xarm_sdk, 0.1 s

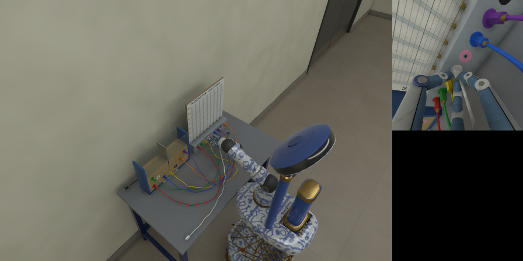R 667 -197 72, 95 1 -31, -31 0 -95, 11, tips 0 -19 146, 9 5 150, -10 5 150. Base. Camera -269 986 1768, 47 -50 -72, -75 -66 -3
arm.set_servo_cartesian([666.9, -197.0, 72.0, -107.8, 0.2, -89.2])
arm.set_gripper_position(65)
arm.move_thumb(0.0, -19.5, 146.3)
arm.move_index(8.8, 4.9, 149.7)
arm.move_middle(-9.5, 4.9, 149.6)
base.move(0.0, 0.0, 0.0)

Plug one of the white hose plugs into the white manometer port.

arm.set_servo_cartesian([680.1, -195.7, 71.8, -107.3, 0.2, -89.1])
arm.set_gripper_position(0)
arm.move_index(-4.9, 0.6, 143.4)
arm.move_middle(4.6, 1.7, 143.5)
base.move(0.1, 0.0, 0.0)
